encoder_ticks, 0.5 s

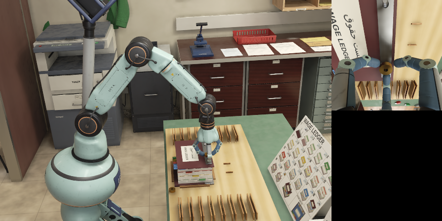R joints 7 23 105 3 42 21, 460 -60 118, 1 1 -100, 86 -50 1, 34, tips 0 -25 133, 22 13 133, -22 12 133. Torso joints 241. Base. Camera 296 -1515 1058, 0 90 -44, 100 -2 -5
2133,2311,3244,2077,2524,2285,34,0,-25,133,22,13,133,-22,12,133,241,0,0,2048

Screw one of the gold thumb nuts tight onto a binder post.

2132,2312,3244,2074,2524,1581,34,0,-25,132,21,13,133,-21,12,132,241,0,0,2048
